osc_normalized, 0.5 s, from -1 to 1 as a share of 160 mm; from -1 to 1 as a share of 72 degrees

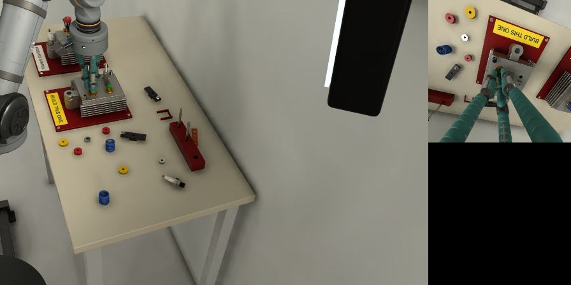R 460 224 948, 0 1 -100, -86 51 0, 12. Base. Camera 224 -830 1808, 40 59 -70, 89 -42 15

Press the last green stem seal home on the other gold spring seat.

[0.005, 0.003, -0.026, 0.000, 0.000, 0.000, 0.91, 0.000, 0.000, 0.000]
